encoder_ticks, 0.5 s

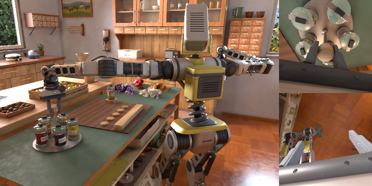R joints 8 87 11 128 -80 107 -140, 295 -360 228, 0 0 -100, 0 -100 0, 110. L joints 71 117 -84 61 103 -84 148, 82 745 165, 0 0 -100, -42 91 0, 33. Torso joints 404. Base. Camera -998 619 555, 92 -27 -28, -28 -96 1
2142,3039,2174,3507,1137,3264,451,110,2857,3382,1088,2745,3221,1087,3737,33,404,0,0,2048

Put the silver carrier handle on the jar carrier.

2142,3045,2171,3507,1140,3259,452,110,2866,3383,1064,2754,3222,1107,3718,21,404,0,0,2048
